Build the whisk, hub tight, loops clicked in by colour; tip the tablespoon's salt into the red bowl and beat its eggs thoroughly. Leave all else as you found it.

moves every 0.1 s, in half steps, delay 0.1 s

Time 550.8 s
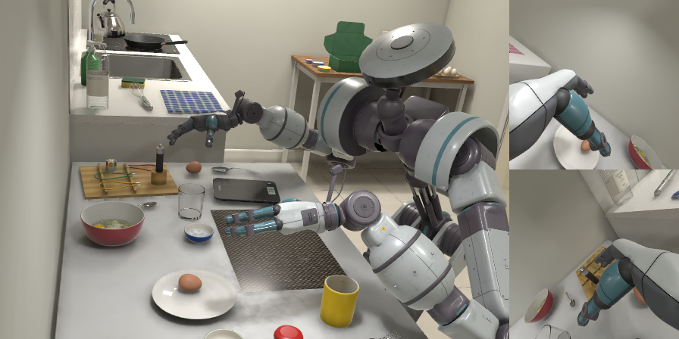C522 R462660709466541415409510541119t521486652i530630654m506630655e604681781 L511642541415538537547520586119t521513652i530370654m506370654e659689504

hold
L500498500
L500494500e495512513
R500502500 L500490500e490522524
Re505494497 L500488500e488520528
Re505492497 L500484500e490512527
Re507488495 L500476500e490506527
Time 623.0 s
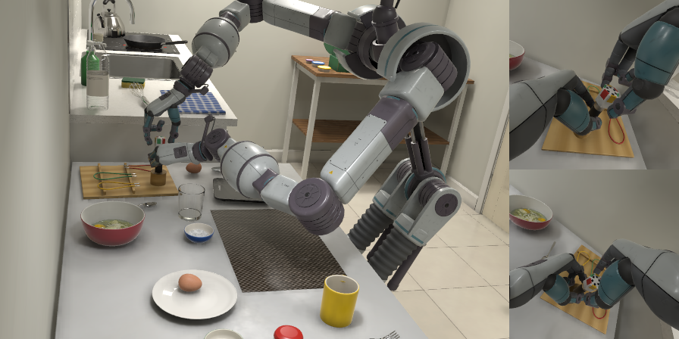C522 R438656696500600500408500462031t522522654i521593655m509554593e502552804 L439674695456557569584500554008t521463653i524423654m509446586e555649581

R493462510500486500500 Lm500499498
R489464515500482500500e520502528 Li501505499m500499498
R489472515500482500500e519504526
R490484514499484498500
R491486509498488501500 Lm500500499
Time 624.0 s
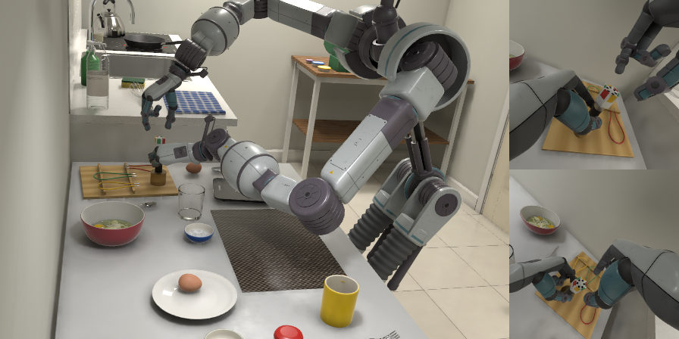C522 R435645700500600500416500446031t522522654i521593655m509554593e507550810 L439674695456557569584500554008t522463653i524424655m509445580e555649581

Rt500496500i500505501 Li501507498
Rt499486501i499517501
Rt500474501i500529500 Lt501493498
Rt501473499i501528497
Rt501478497i501519497
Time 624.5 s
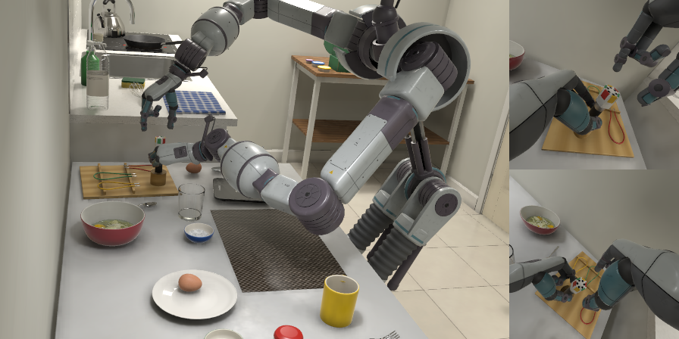C522 R435645700500600500416500446054t521509655i521611656m509554593e507550810 L439674695456557569584500554008t522463653i524424655m509445579e555649581

Rt500488497
hold
hold
hold
hold
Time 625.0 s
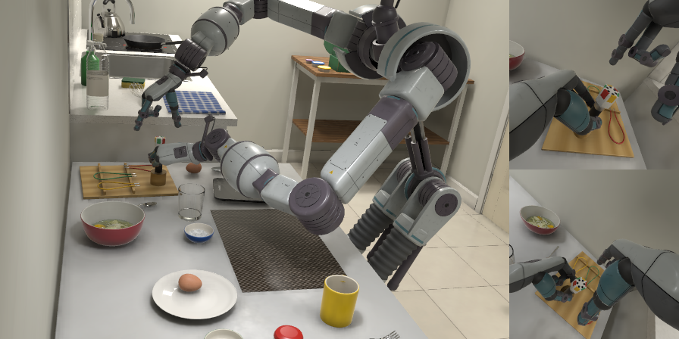C522 R435645700500600500416500446085t521487652i522629652m509554593e507550810 L439674695456557569584500554008t522462653i524424655m509445579e555649581

hold
Rt500504501i500498501
R495502503500496500500t500508501i500488502 Lm500499499
R491504509500490500500t500511501i500485502 Lt501492498i500507498
R487506517500482500500t500511500i500485501
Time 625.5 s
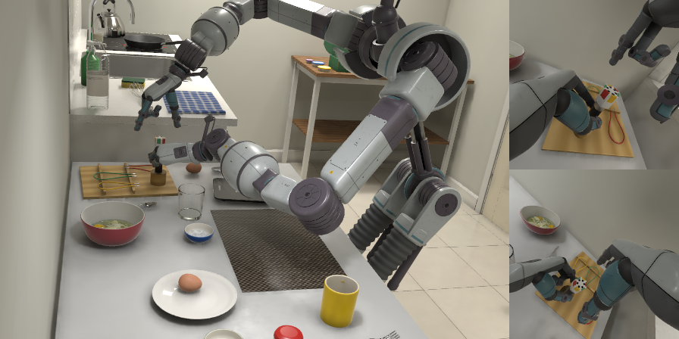C522 R435645700500600500416500445079t522490653i522626654m509554593e507550810 L439674695456557569584500554008t522462653i524424655m509444579e555649581

R482506523501476502500t500511500i500489500e508508511
R477508529501470502500t500511500i500489500e510524517
R472510533500464503500t500511500i500489494e508524514 Li501508498
R471514535501462504500t500510497i501489488e504522509
R468506535501462504500t501510490i502490484e506516508 Lt501491498i501509498
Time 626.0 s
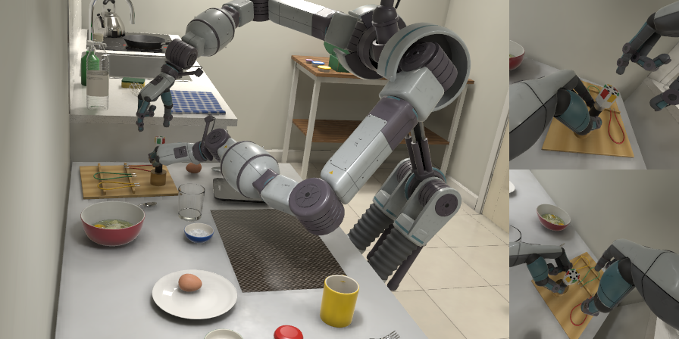C522 R430648706499600501431500427050t522508653i522603653m509554593e509553813 L439674695456557569584500554008t522462653i524424654m509444578e555650581

R471512535501462504500t502511483i501497492
R468510535501462504500t502508483i501497492
R473518534502462503500t501504490i501498496
R475516530501462504500t500501499i500499500
R480522524501462504500t500503500i500498501m500500498
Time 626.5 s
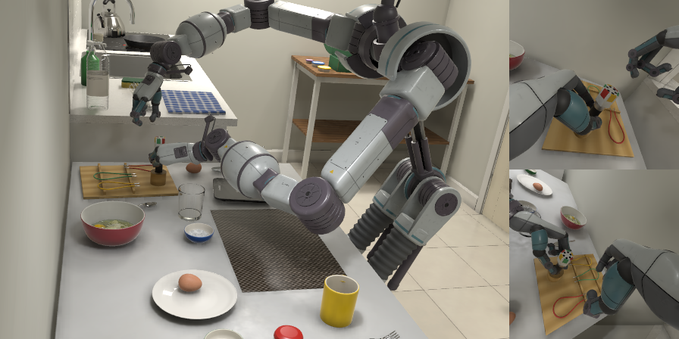C522 R422650715495600500460498409030t524523634i524592636m509554593e509561815 L439674695456557569584500554008t522462653i524424655m509444578e555649581

R487528517501460504500t500501500i500501500m499500500e487536485
R493536507502460503500t500501501i501498498m500500499
R497542502502462503500t500502501i501497498m500500497
R498546501502462503500t500504500i501495498m500500496
R500546500502462503500t500505496i500495498m500500496
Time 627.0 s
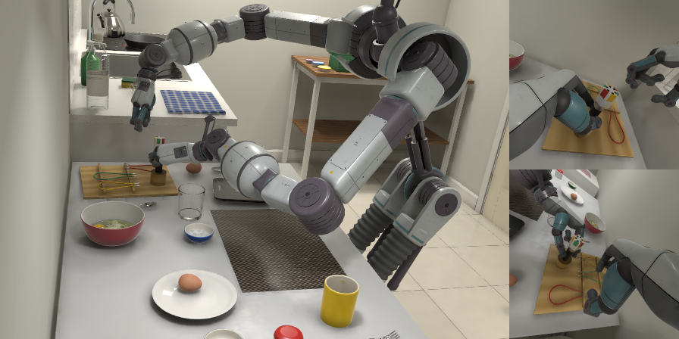C522 R418658718492600499494498400027t524525636i525591636m509554591e506572811 L439674695456557569584500554008t522462653i524424655m509444578e555649581

R500546500502462503500t500498498i499503500m500500504e480530468
R502546499502464503500e478528466
R500550500501470502500t500496500m500500504e481528467
R497550500501476502500i500501500
R496554501501484502500
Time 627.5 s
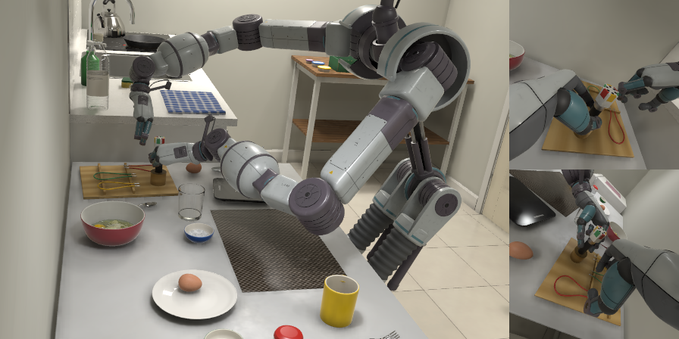C522 R418670718490599496526499403027t524525634i525592635m509554593e501580803 L439674695456557569584500554008t522462653i524424655m509444578e555649581

R496554498501492502500
R496550498
R496542498e493518483
R496530501
R497518500
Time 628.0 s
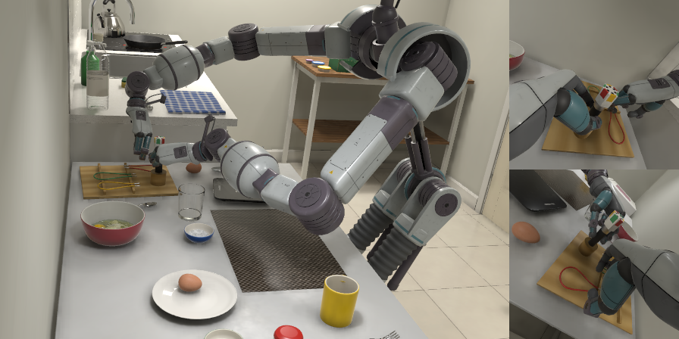C522 R417683718490599496533500406028t524525633i525592635m509554593e499588797 L439674695456557569584500554008t522462653i524424655m509444578e555649581

R500508500
hold
hold
hold
R500504500
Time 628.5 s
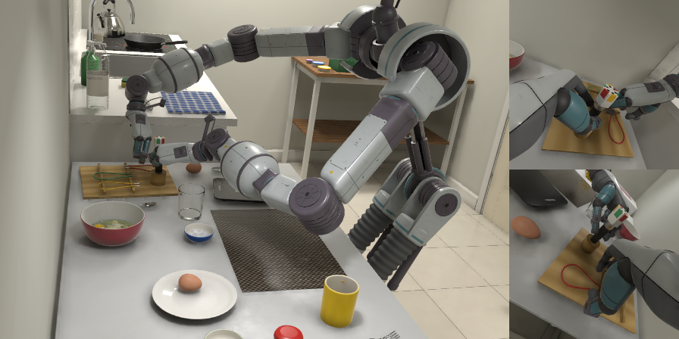C522 R417686718490599496533500406028t524525633i525592635m509554593e499589796 L439674695456557569584500554008t522462653i524424655m509444578e555649581

R499508498
R500514497
R499518496
R499520498502500499500
R499520498
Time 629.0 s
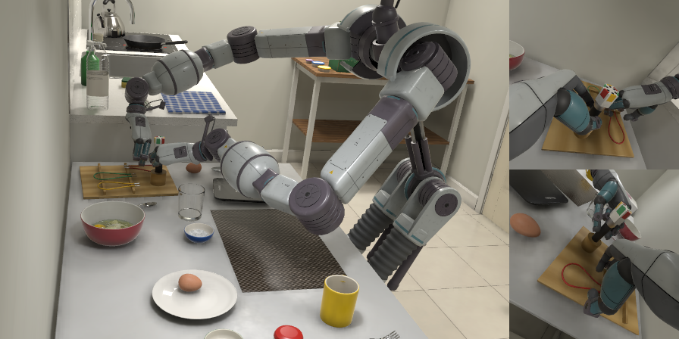C522 R417688717490599496533500406028t524525633i525592635m509554593e498591795 L439674695456557569584500554008t522462653i524424655m509444578e555649581

R499520498
R499518498
R499512498
R500508500
R500506500
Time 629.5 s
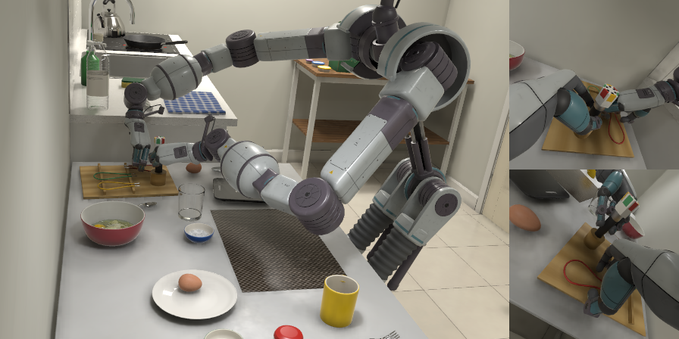C522 R417693717490599497533500406028t524525633i525592635m509554593e498594792 L439674695456557569584500554008t522462653i524424655m509444578e555649581

R500504500
R500502500
hold
hold
Rt500503500i500497500
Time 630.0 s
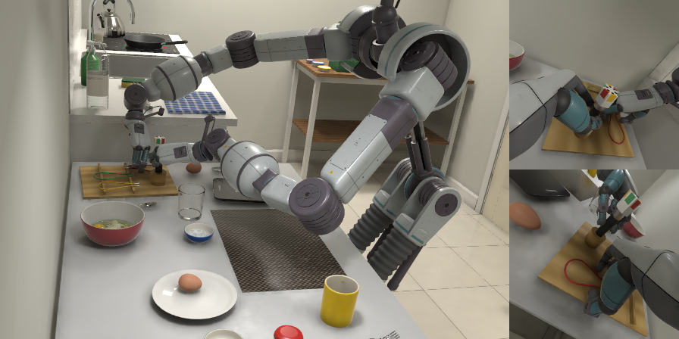C522 R417694717490599497533500406028t524525633i525592635m509554593e498594792 L439674695456557569584500554008t522462653i524424655m509444578e555649581

Rt500505500i500495500
hold
Rt500504500i500495500
Ri500495500
Rt500502500i501495500
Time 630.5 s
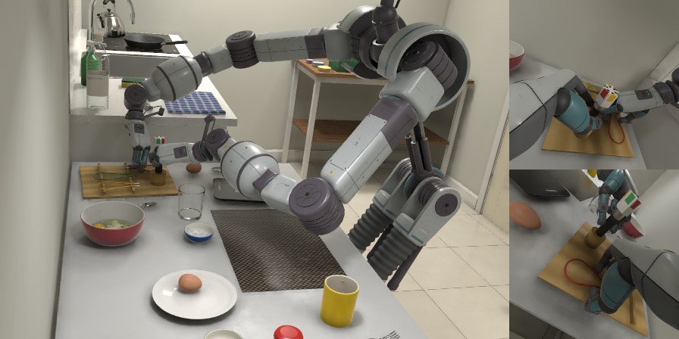C522 R417694717490599497533500406020t524529633i525586635m509554593e498594792 L439674695456557569584500554008t522462653i524424655m509444578e555649581

Rt500502500i501495500
Rt500503500i501495500
Rt500499500i500499500
Rt500500499m500500498
Ri500500499m500500496
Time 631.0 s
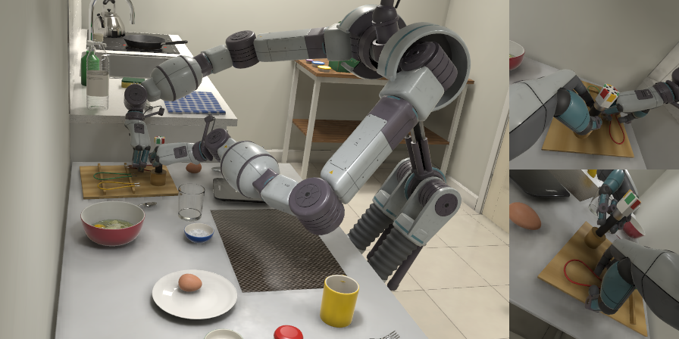C522 R417694717490599497533500406015t524532634i526580635m509554593e498594792 L439674695456557569584500554008t522462653i524424655m509444578e555649581

Rt500503499i500498499
Rm500500496
Rt500502500i500498500m500500497
Ri500498500m500500497
Ri500498500
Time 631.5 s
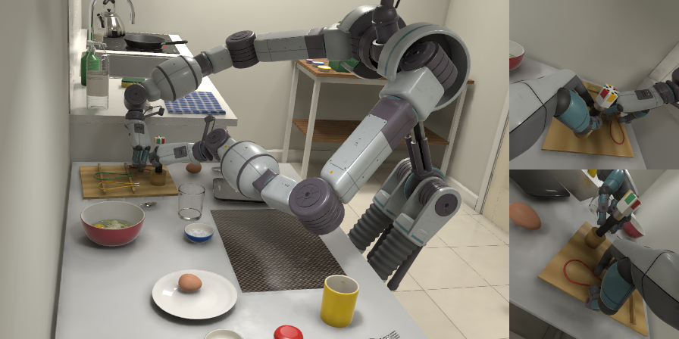C522 R417694717490599497533500406013t524534633i526579635m509554587e498594792 L439674695456557569584500554008t522462653i524424655m509444578e555649581

Rt500501500i500498500
hold
Rt500502500i500498500
hold
Rt500502500
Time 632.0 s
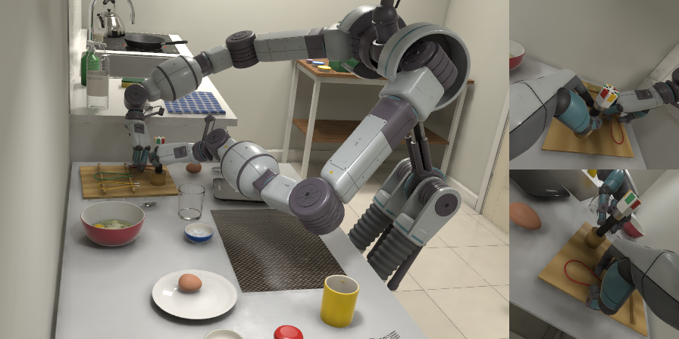C522 R417694717490599497533500406011t524535633i526578635m509554586e498594792 L439674695456557569584500554008t522462653i524424655m509444578e555649581

Ri500498499
R500496500t500502499
R500492500m500500499
R500488500t500502500i500498500e496488501
R500488500
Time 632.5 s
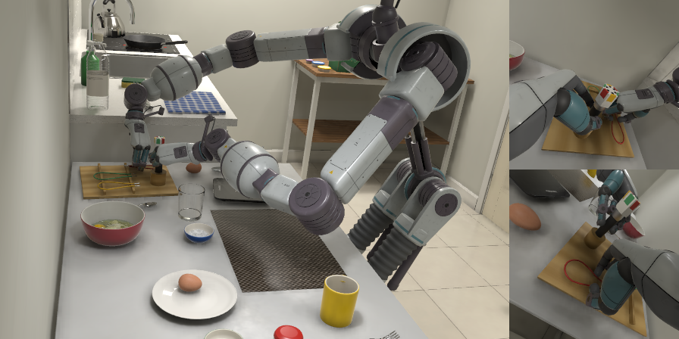C522 R417693717490599497533500406008t524536633i527576635m509554586e498594792 L439674695456557569584500554008t522462653i524424655m509444578e555649581

R499484498
R500484500t500502499i500498499
R500482500
R500488500499500498500
R500494500
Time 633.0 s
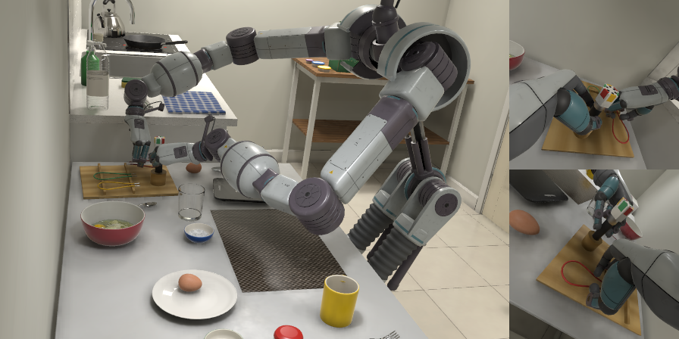C522 R417689717490599497533500406008t524537633i526576635m509554585e498591793 L439674695456557569584500554008t522462653i524424655m509444578e555649581

hold
hold
R500492500500504500500
R500482500500508497500 Lt501492499i502510497
R500466500501514494500
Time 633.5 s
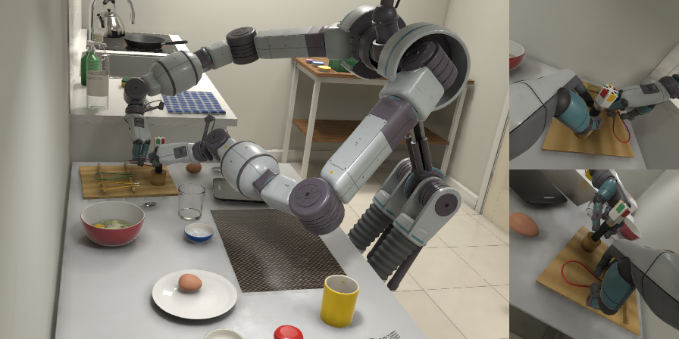C522 R417688717491600496532500405008t524537633i526576635m509554585e498591794 L439674695456557569584500554008t522462653i524424655m509444578e555649581

R497456500503522493500e503468518
R499446498501530492500e510458527
R500442497500534493500e509456530
R502442499500540493500
R502446499498544494500
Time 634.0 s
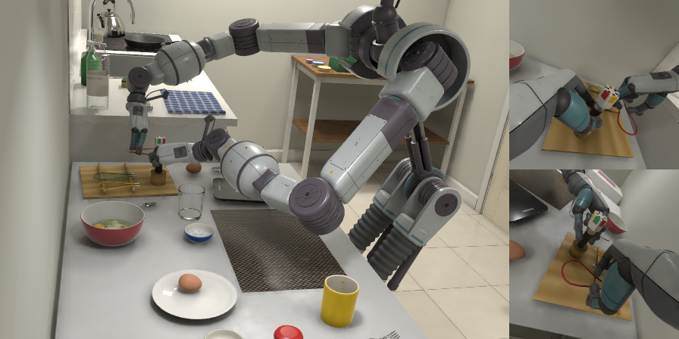C522 R417676717496600499511500401008t524537633i526576635m509554585e499582799 L439674695456557569584500554008t522463654i524425655m509444578e555649581

R502448499498546494500t500503500i501496499
R503450498497546495500m500500499e519450533
R504450495498546497500t500504499m500501498e519444530
R502450496498546497500m500501497e519442526
R505452497499546496500
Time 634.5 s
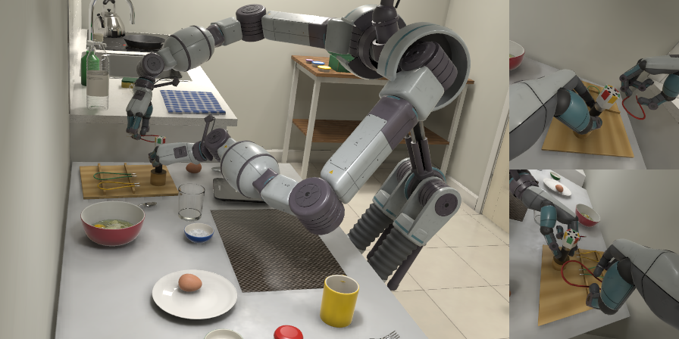C522 R417663716501600499470499404008t524537633i527576636m509555584e504570808 L439674695456557569584500554008t522463654i524425655m509444578e555649581

R503454498497546495500i500495498m500500498
R505460497494546495500
R507466495493546493500
R507468493490546493500e515468514
R506474491488546494500e514492517
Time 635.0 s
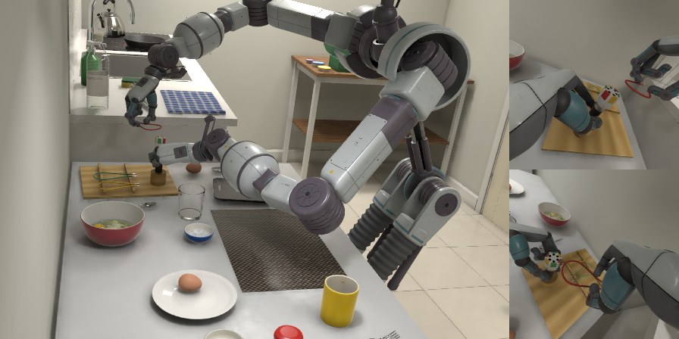C522 R419652715504600495434499425009t524537633i526576636m509555581e508555812 L439674695456557569584500554008t522463654i524425655m509444578e555649581

R507478493487546495500e518504522
R507476495485544493500
R507476493485544493500
R507478493485546493500
R509480491487546492500
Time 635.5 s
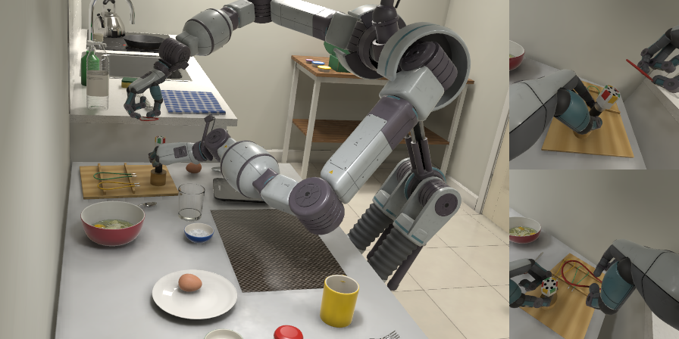C522 R420645713505598481410496457009t524537633i526576636m509555581e512554817 L439674695456557569584500554008t522463654i524425655m509444578e555649581

R510480493485544493500
R509480491485544496500e510504510
R510482493483544497500e509508509
R513482491479540498500
R517494490476536500500
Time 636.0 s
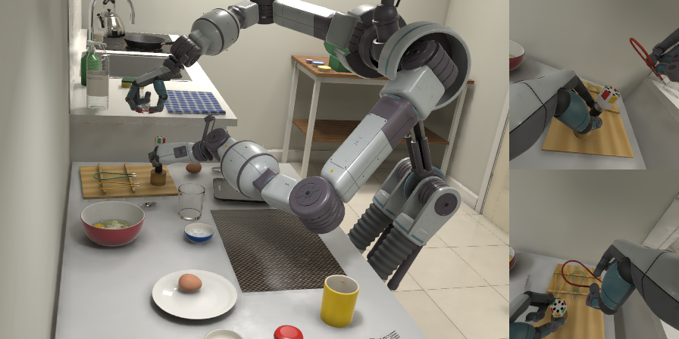C522 R422639710499594466400498496009t524537633i526576636m509555581e514556820 L439673695456557569584500554008t522463654i524425655m509444578e555648581

R517492490472534505500
R519496489468534510500
R521498488467532512500
R522500487467532512500 Lt501490497i500508497
R521498485467530512500e511544509
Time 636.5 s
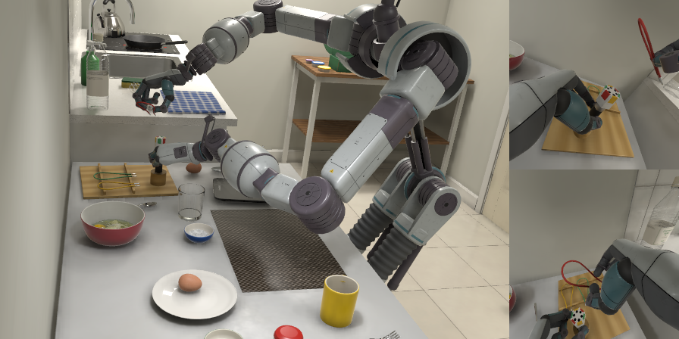C522 R426637707481582446404496528009t524537633i526576636m509555581e519566825 L439674695456557569584500554008t522463654i524425655m509444578e556648581

R521498485465530513500e507538507
R521500485465528513500
R521502485463526514500
R520506483463522517500
R518512484463518517500
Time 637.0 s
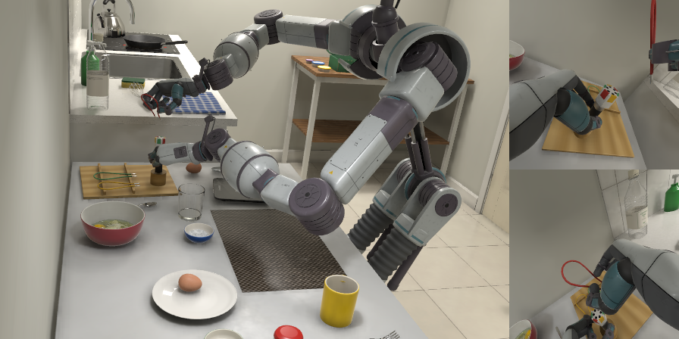C522 R431635703458559432415499552009t524537633i526576636m509555581e522577827 L439674695456557569584500554008t522462653i524424654m509444578e555649581

R515512487470512514500
R510510490481508511500e509552496
R506506491485504510500t500503499i501496498e519566499
R507508493486504508500m500500501e529580499
R505508494486504508500e533584498
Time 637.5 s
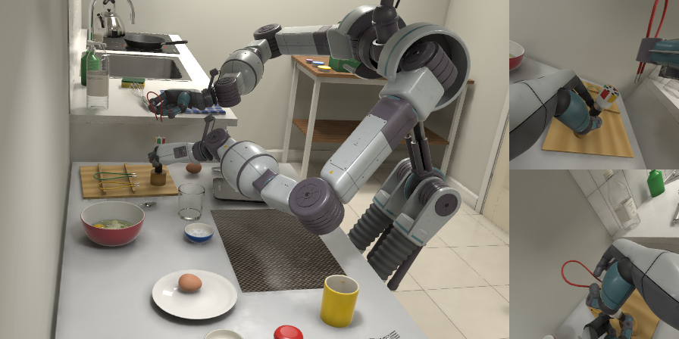C522 R434636699445537425420503560009t524537633i526576636m509555581e524592826 L439674695456557569584500554008t522462653i524424654m509444578e555649581

R505506494485504510500t500504499i501495498e536586496
R505512494485504510500e540592491
R507510493484504509500m500500499e545596487
R507510493484504509500e549596482
R507512493485504510500e550596477
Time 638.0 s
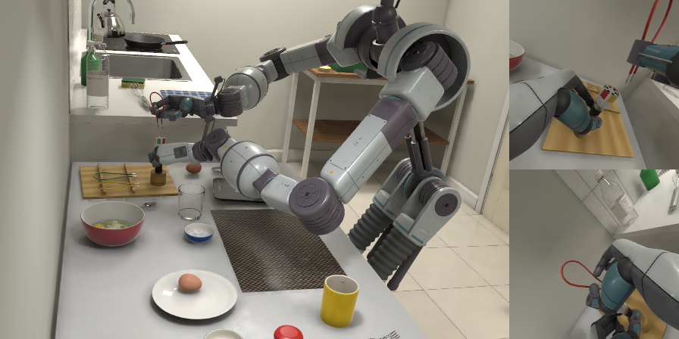C522 R435637698440523423422505563009t524537634i527576636m509555582e534614825 L439674695456557569584500554008t522462653i524424654m509444578e555649581

R506512491484504512500e555600470
R507516490481504511500e566612458
R506518491479506512500e576620448
R507518493483506510500e569602448
R504516495489504508500e551574458
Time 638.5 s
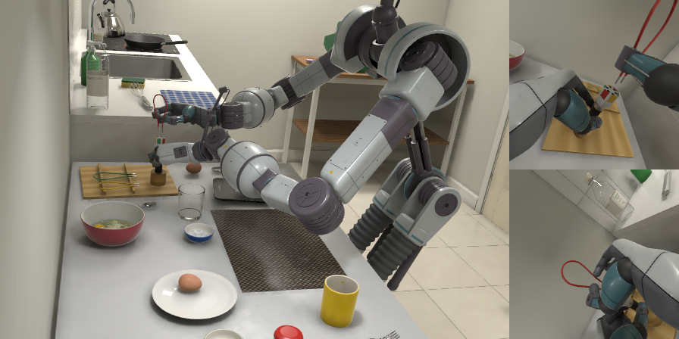C522 R436639696436507423424508564009t524537634i527576636m509555581e549640817 L439674695456557569584500554008t522462653i524424654m509444578e555649581

R500508497t500503499i500496498e529540475
hold
Ri500497498m500500502
Rm500500503
hold
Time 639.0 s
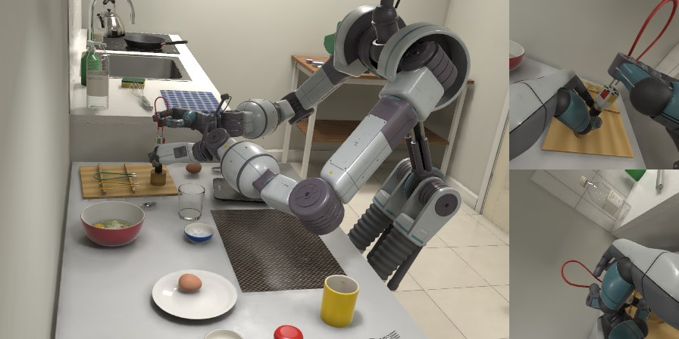C522 R437641696434501424425509565009t524536634i526576636m509555581e556649811 L439674695456557569584500554008t522462653i524424654m509444578e555649581

Rm500500502
R501502502
R501506504499500498500e512508496
R499508506e519516492
R500508503e521520488
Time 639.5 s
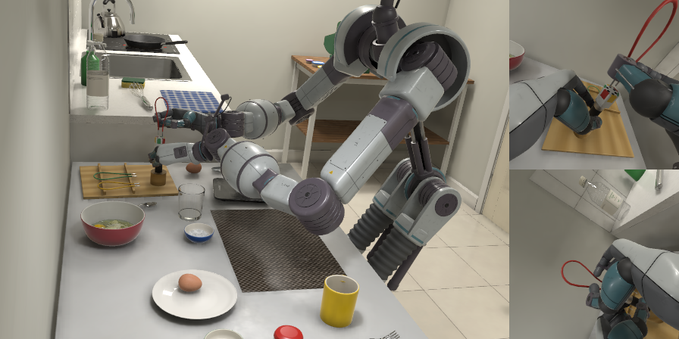C522 R437642696434501424425509565009t524537633i526577636m509555584e557650811 L439674695456557569584500554008t522462653i524424654m509444578e555649581

R501508502e515516490
Re508510494
R500502500
hold
hold
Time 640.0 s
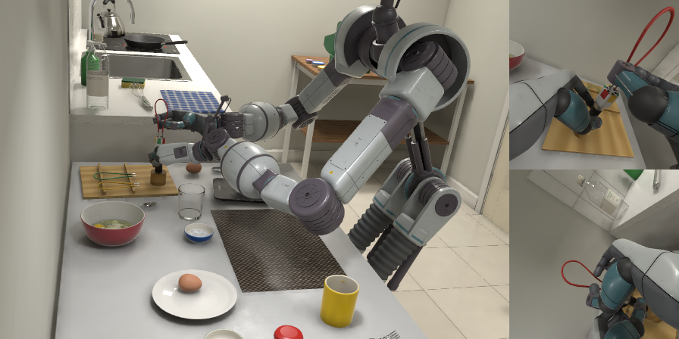C522 R437643697434501424425510565009t524537633i526577636m509555585e560653809 L439674695456557569584500554008t522462653i524424654m509444578e555649581

R500502500e507506495
R500506500e513514488
R500510500e518520484
R500510500e518520484
R500510500e520520483
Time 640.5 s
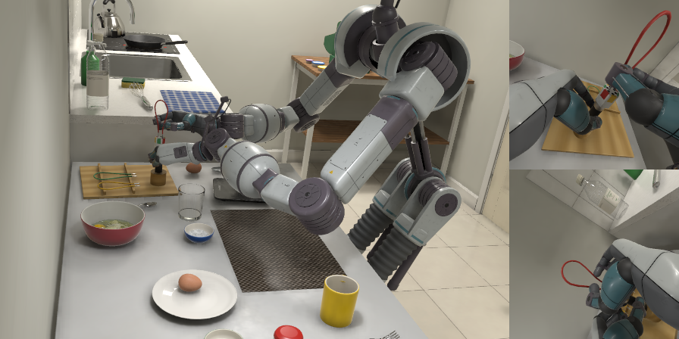C522 R437644697435501424425510565009t524537633i526577636m509555585e562656807 L439674695456557569584500554008t522462653i524424654m509444578e555649581

R500508500e519520482
R502508499e519520482
R502508499e517518483
R500504500e511512487
hold
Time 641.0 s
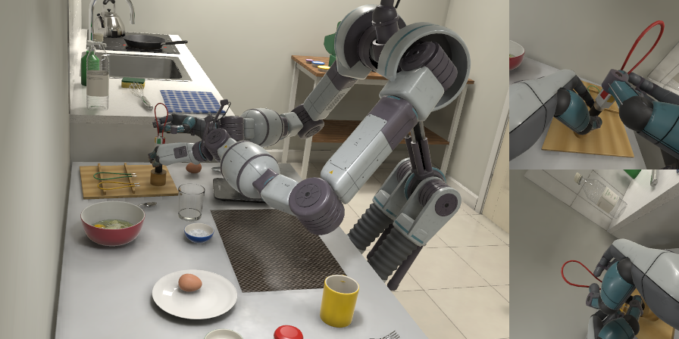C522 R437647697434501424425510565009t524537633i526577636m509555585e567661803 L439674695456557569584500554008t522462653i524424654m509444578e555649581

hold
hold
Rt500502499m500499501 Lt501494499i501507499
Rt500500499i500500498m500499503 Lt500498500i500502500
Rt500497501i499505499m500499506 Lt500501500i500500499
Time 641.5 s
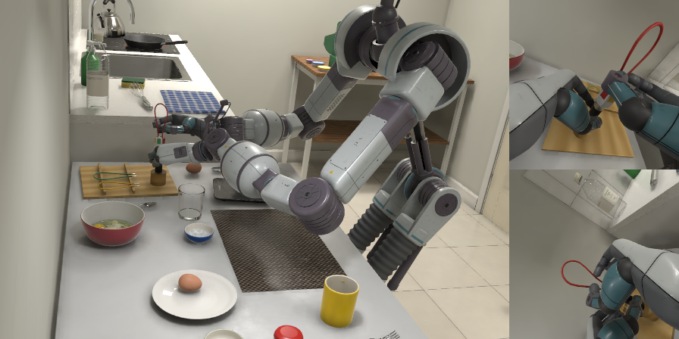C522 R437647697434501425425510565009t524537633i526577636m509555585e568661802 L439674695456557569584500554008t522462653i524424654m509444578e555649581

Rt500495500i499509499m500500507 Li500499500
Rt500494500i499508500 Lt500501500i500499500
Li500499500
Rt500499500 Lt500503500i499497500
Lt500506500i499493500m500502503
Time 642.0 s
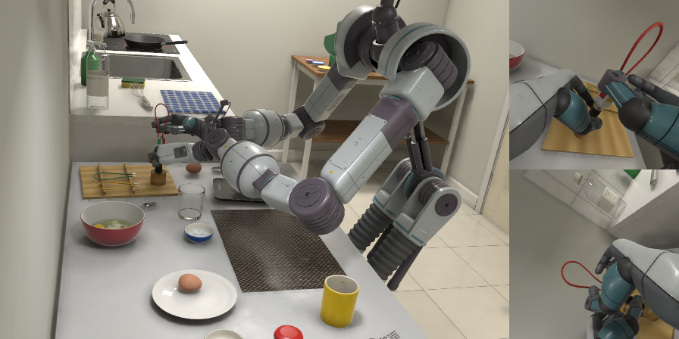C522 R437647697434501425425510565019t524530633i525585635m509554592e568661802 L439674695456557569584500554011t522464653i523422655m509444578e555649581

Lt500509500i499490500m500500505
Lt500508500i499491500m500500507
Li499494500m500500507
Lm499500507
Lm499501506
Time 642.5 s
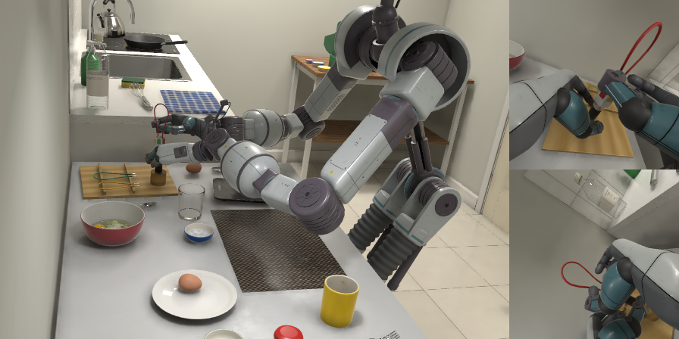C522 R437647697434501425425510565018t524531633i525586635m509554593e568661802 L439674695456557569584500554025t521474653i522411655m509445586e555649581

Lm500500503
Lm500500502
L504496495m500500502
L506490488
L512482479e506488474
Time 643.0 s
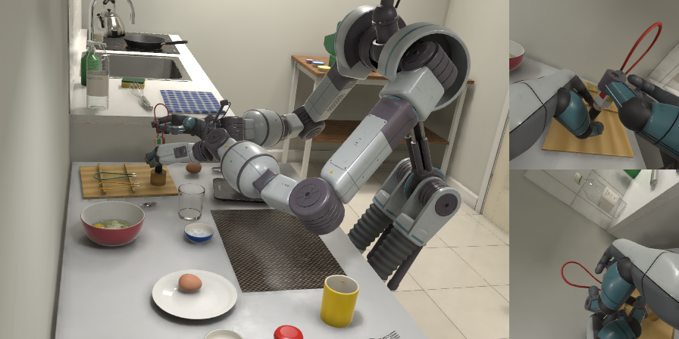C522 R437647697434501425425510565018t524531633i525586635m509554593e568661802 L439674695456557569584500554027t521474653i522409655m509445591e555649580

L517476473e507484465
L522470465498502501500e513480456
L524466458497506502500e516474450
L524464458492510506500e514466443
L522468462489516508500e510458441
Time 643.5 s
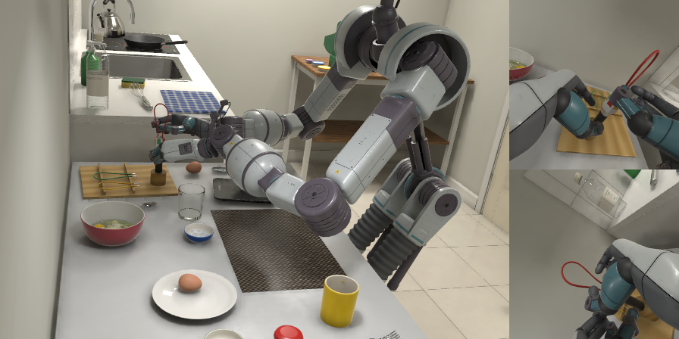C522 R437647697434501424425510565018t524531633i525586635m509554593e567661803 L444667687456558569585502553026t521474653i522409655m508446592e558645571

L517468466484522512500
L516468467479526515500
L517470468477528516500
L516470467477530516500
L516468467477530516500e503426442
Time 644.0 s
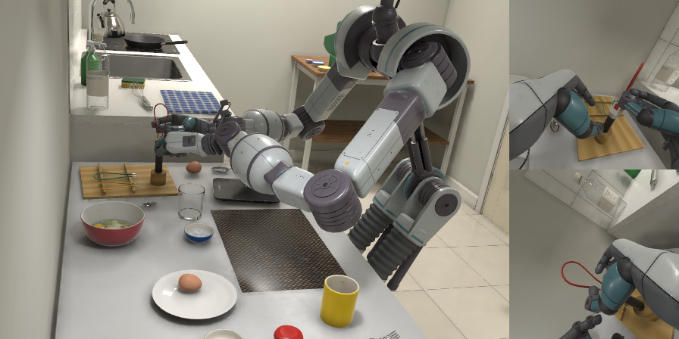C522 R437647697434501424425510565018t524531633i525586635m509554593e568661803 L450659678462564567592519534026t521474653i522409655m508446592e561632556

L516468467477530516500e502422444
L517470468477530516500e503424449
L517472468477530516500e503424453
L515472472479530515500e501422460
L513472476479530515500e496420466
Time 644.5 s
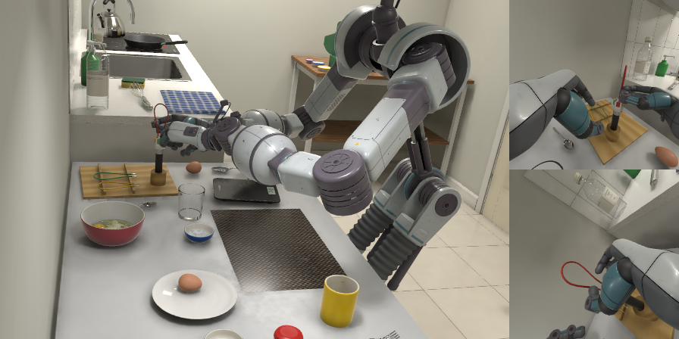C522 R437647697434501425425510565018t524531633i525586635m509554593e568661803 L454652669469573561593537504026t521474653i522409655m508446592e562614543

L510478480477530516500e490420473
R500502500 L508482484477530516500e485420479
L506482488477528516500e482416486
L507484490477528516500
L507482490477530516500
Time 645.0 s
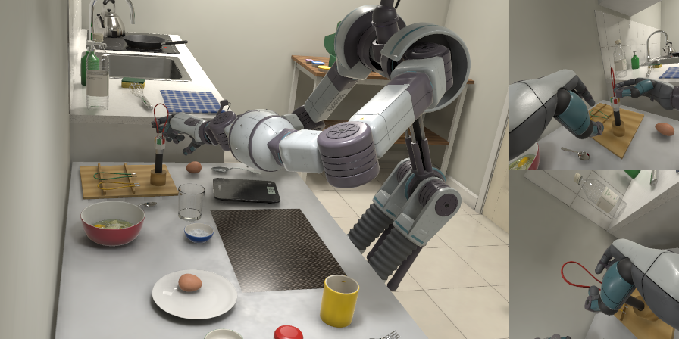C522 R437647697434501425425510565018t524531633i525586635m509554593e568661802 L458647664472580553584547472026t521474653i522409655m508446592e560595536

L509486489476530515500
L506482488476530515500
L507484490477528516500
L507486490480524514500
L507490493483522510500
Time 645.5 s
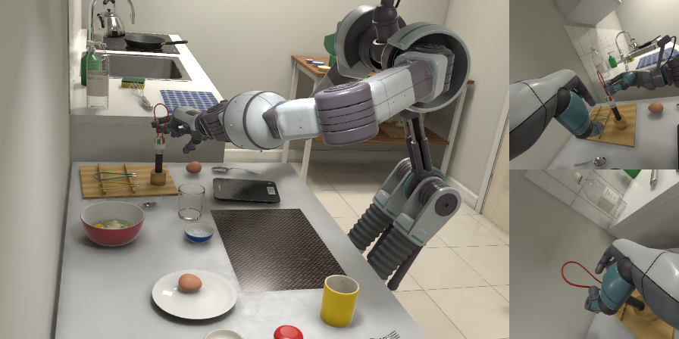C522 R437647697434501425425510565018t524531633i525586635m509554593e568661802 L460643661472586543565550443026t521474653i522409655m508446592e555573536

L504490495486516508500
L502494499491510504500
L502498499
hold
hold
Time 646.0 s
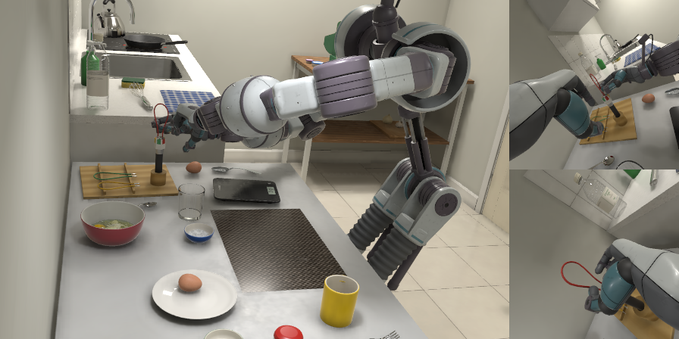C522 R437647697434501425425510565018t524531633i525586635m509554593e568661802 L461641659471588537554547430026t521474653i522409655m508446592e553561537

hold
Li500499500
Lt519492500i500486500m500501505
Lt549470492i502459495m498489536
Lt563444473i507433480m496437562
